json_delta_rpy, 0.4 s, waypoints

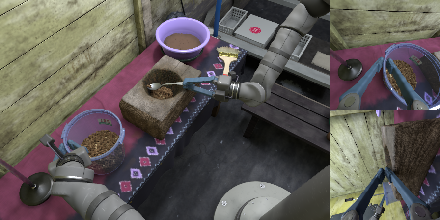R 572 -135 146, 97 22 -14, -13 -3 -99, 0. L 763 298 159, 70 -35 -61, -45 -89 0, 9. Camera 306 434 850, 31 -49 -81, -85 -52 -2

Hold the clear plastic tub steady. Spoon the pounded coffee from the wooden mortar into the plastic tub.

{"right": {"position": {"x": -24.0, "y": -1.5, "z": 37.5}, "rotation": {"roll": 4.2, "pitch": -16.5, "yaw": 0.0}}, "left": {"position": {"x": -0.2, "y": 0.2, "z": -0.1}, "rotation": {"roll": 0.4, "pitch": -0.1, "yaw": -0.2}, "grip": 0.00}}
